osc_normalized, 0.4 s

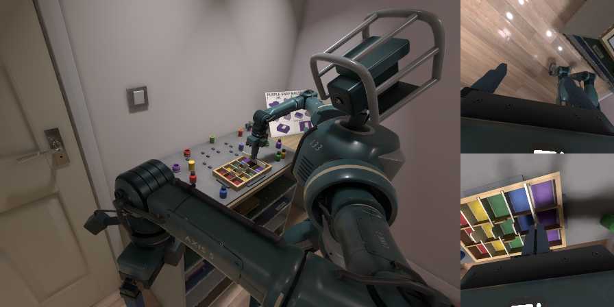R 326 -312 81, 4 -2 -100, -48 -88 0, 2. L 375 450 246, 0 0 -100, 0 -100 0, 110. Base. Camera 221 643 650, 20 -84 -51, -96 -28 8

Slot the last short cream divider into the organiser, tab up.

[-0.005, 0.003, -0.041, -0.004, -0.009, 0.001, 1.00, 0.000, 0.000, 0.000, 0.000, 0.000, 0.000, -1.00, 0.000, 0.000, 0.000]
